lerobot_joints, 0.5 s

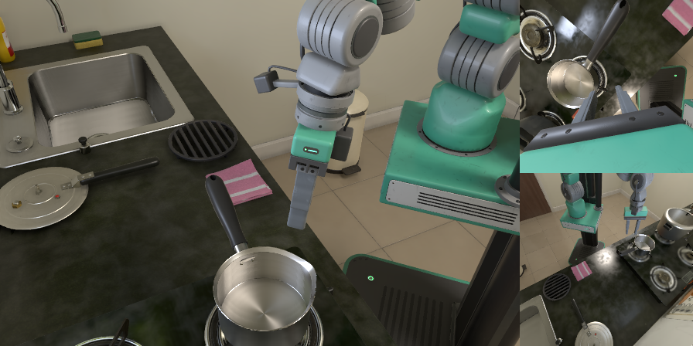R joints -64 4 14 93 1 60 57, 279 445 262, 8 14 -99, 12 -98 -13, 42. Torso joints 535. Camera 162 921 736, 27 -72 -64, -94 -35 0
{"j1.pos": -64.3, "j2.pos": 3.8, "j3.pos": 14.1, "j4.pos": 92.8, "j5.pos": 1.1, "j6.pos": 60.0, "j7.pos": 56.8, "grip.pos": 38, "t1.pos": 534.7}

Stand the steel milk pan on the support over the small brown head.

{"j1.pos": -64.5, "j2.pos": -12.4, "j3.pos": 13.8, "j4.pos": 106.4, "j5.pos": 1.3, "j6.pos": 63.3, "j7.pos": 56.8, "grip.pos": 38, "t1.pos": 534.6}
